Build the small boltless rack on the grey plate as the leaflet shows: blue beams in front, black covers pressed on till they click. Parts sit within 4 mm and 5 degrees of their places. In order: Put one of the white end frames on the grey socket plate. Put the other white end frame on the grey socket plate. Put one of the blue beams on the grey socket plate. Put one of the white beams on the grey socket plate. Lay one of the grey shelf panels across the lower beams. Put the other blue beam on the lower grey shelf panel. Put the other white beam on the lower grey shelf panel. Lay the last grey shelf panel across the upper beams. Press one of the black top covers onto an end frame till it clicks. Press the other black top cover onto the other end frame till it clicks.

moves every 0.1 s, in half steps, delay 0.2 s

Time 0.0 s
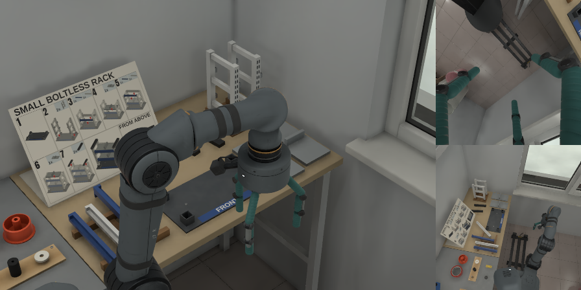C537 R526743503499600499439500579128e474675476

hold
B501500501
B504500505
B509500511
B513500517
B518500522
B522500527
B527500532
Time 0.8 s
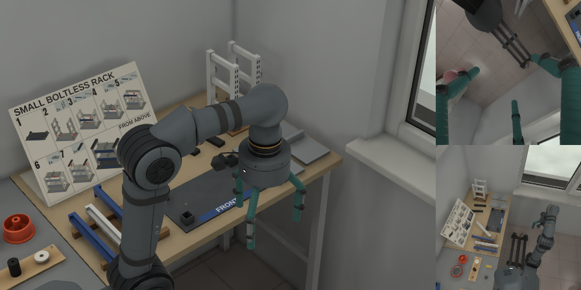C537 R527742508499600500437500577128e476675479

B531499537
B536497542
B540496546
B544495550
B548492554
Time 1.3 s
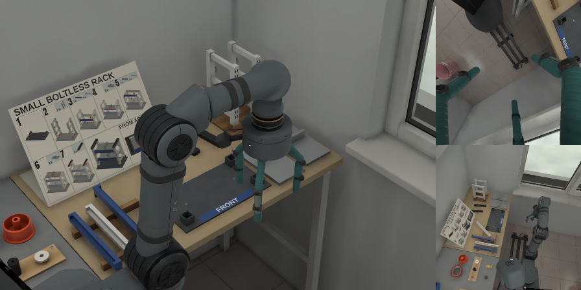C537 R529742531500600499427500569128e483675495

B553489558
B557486561
B559482564
B561478566
B563474568
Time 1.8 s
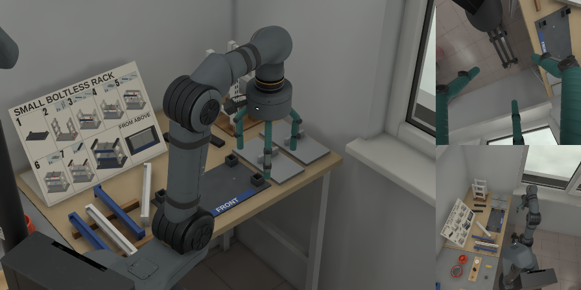C537 R532742566500600499415500552128e494675522

B564470570
B564466572
B563462573
B561458572
B559455572
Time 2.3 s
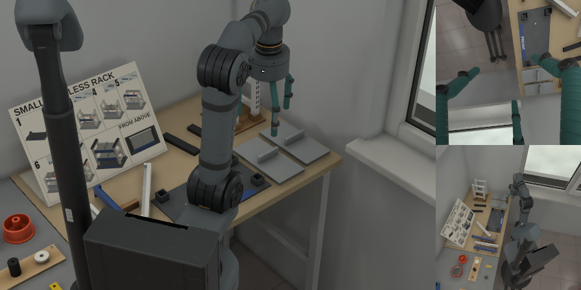C537 R534743606500600499404500529128e508675553

B556452572
B552450572
B548449571
B543448569
B538448566
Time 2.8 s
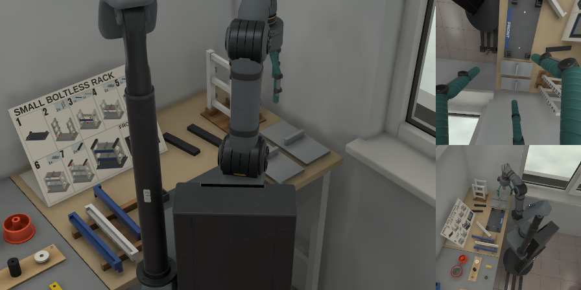C537 R533743640500600499400500501128e522675583

B534449564
B530450562
B526452559
B522455556
B518459551
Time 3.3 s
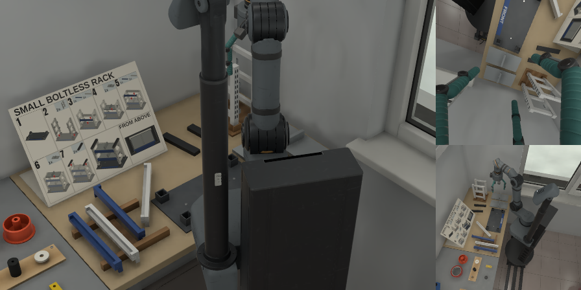C537 R529743662500600499403500477128e533675604

B514462547
B511466543
B509470539
B507474534
B505478528
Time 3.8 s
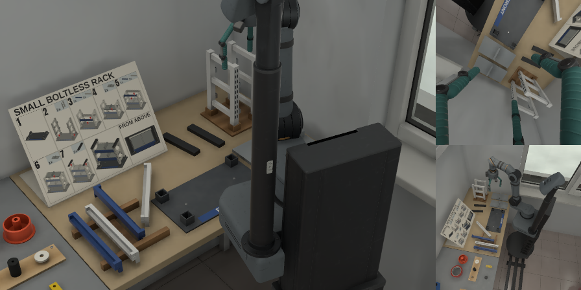C537 R525743672501600499409500459128e540675616

B503482523
B502487518
B502494513
B501499508
hold
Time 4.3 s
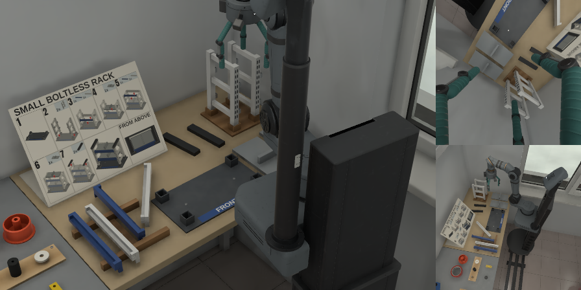C537 R522743675501600499414500450128e543675620

hold
hold
hold
hold
hold
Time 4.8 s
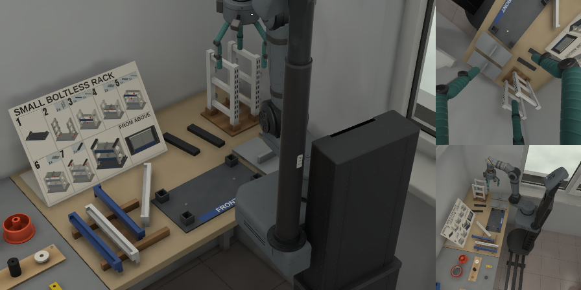C537 R521742675500600499414500448128e542675620

hold
hold
hold
hold
R492500521500508500460
R485500546501516502460
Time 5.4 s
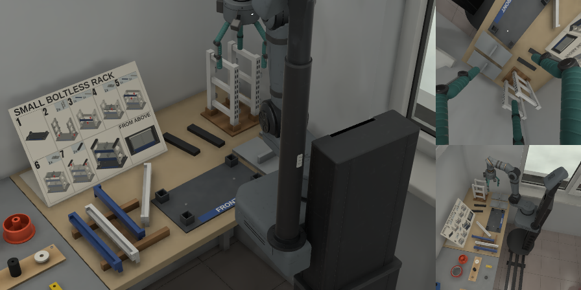C537 R520743675500600499414500448128e542675620

R481502560501524504460
R480502565501532504460
R479500563501536504460
R478500563502538506460
R478500565504538505460
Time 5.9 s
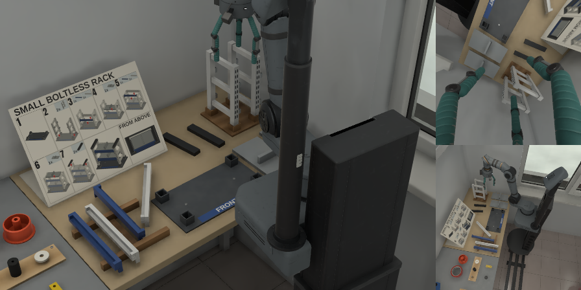C537 R517743686499600499407499464104e538677632

R479500567504538505460
R478502565504536505463
R480508565503536503500
R481522560505536503500
R481534554506536505500
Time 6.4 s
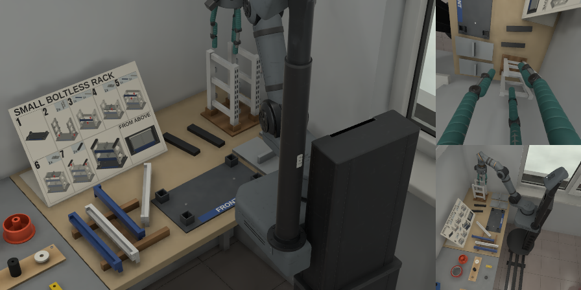C537 R511743704495600502400495499059e533686649

R485546540506536505500
R492552528505534503500
R494546514503522503500
R497534505502510501500
R501516502
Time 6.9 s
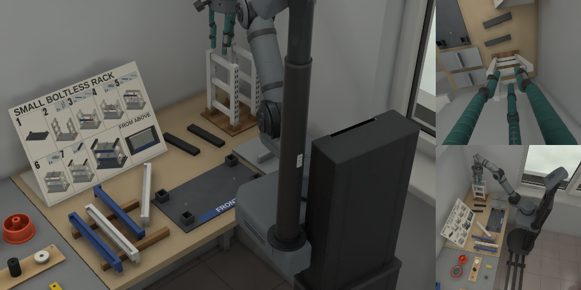C537 R507754716495600506405493532040e529693656

hold
hold
hold
hold
R497514503
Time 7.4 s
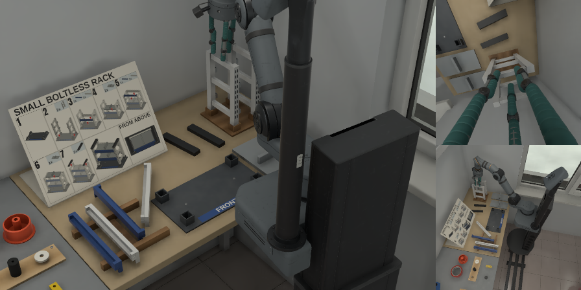C537 R507758717494600507407492536040e528693655

R495530504501500502500
R497540503
R499540502
R500532500
R500522500
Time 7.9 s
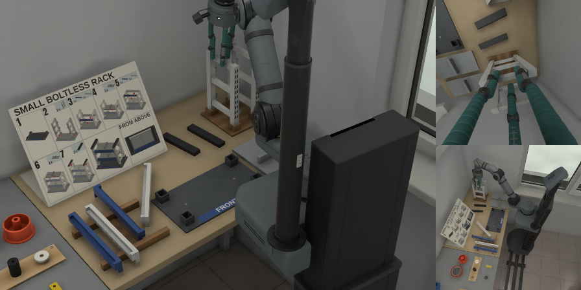C537 R506765717493600507407491536040e527693655

R500510500
hold
R500500500
R500500500500500500460
hold
hold
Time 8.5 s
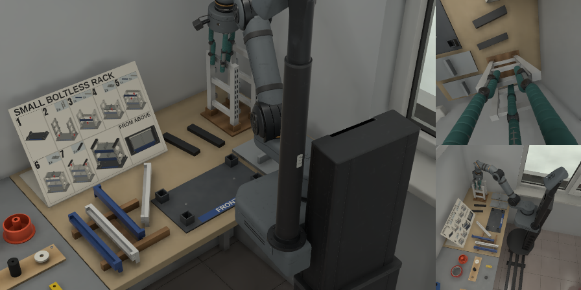C537 R506769717493599508407491536040e527693655

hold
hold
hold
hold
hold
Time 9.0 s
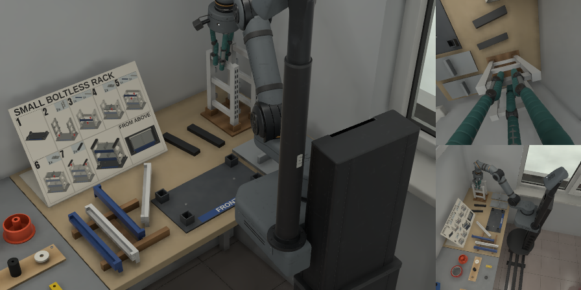C537 R506769717493599508407491536021e527693655

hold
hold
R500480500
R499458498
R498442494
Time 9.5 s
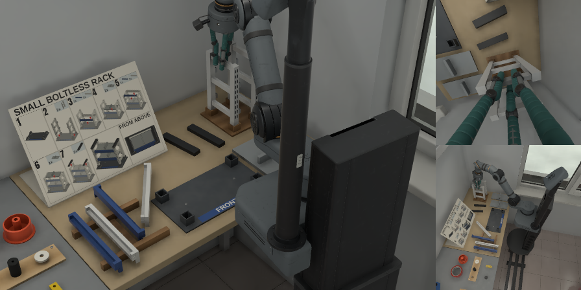C537 R506769717494599508407491536020e527693654

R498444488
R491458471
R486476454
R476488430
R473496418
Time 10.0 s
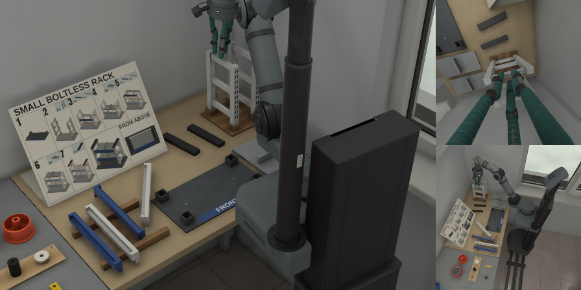C537 R505756715493599508407491536019e528691652

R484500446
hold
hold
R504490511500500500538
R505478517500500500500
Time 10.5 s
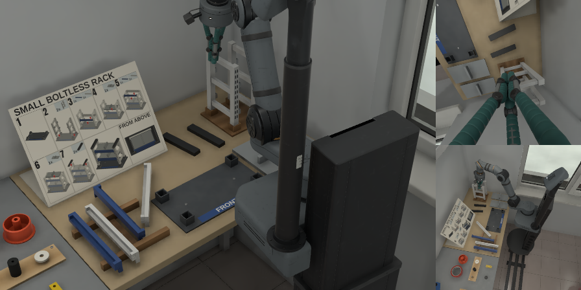C537 R500755700493599508407491536002e526683639

R512482538498500499500
R520498559495500497500
R521516563495500497500
R517526549
R509528529498498499500
